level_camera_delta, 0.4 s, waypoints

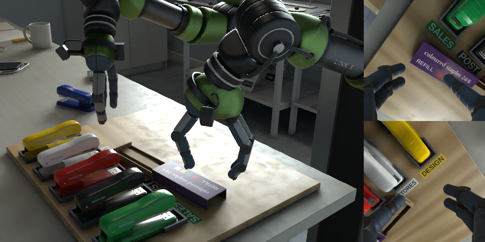R -157 317 791, -1 100 2, -1 -2 100, 58, tips 0 -38 145, 12 37 147, -12 37 146. L 47 340 602, 0 100 0, -96 0 29, 58, tips 0 38 146, 12 -37 147, -12 -37 147. Camera 1160, 0 40 92, 100 1 0

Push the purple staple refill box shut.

R536527504497533499501t500500500i500500500m500500500 L500500498499498500501t500500500i500500500m500500500
